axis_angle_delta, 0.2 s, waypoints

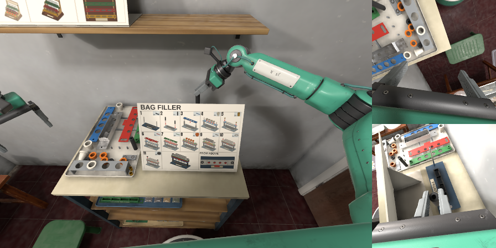R 687 -103 257, 15 64 -75, 96 -26 -3, 19. L 469 460 274, 0 0 -100, -78 63 0, 110. Base. Camera 135 -6 628, 69 -6 -72, -8 -100 0

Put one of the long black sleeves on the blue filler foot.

right position: 2.4 -2.3 -0.1; rotation: 0.38 -0.29 0.88 7.4; gripper: 0.0
left position: 0.0 0.0 0.0
base: 0.0 0.0 0.0
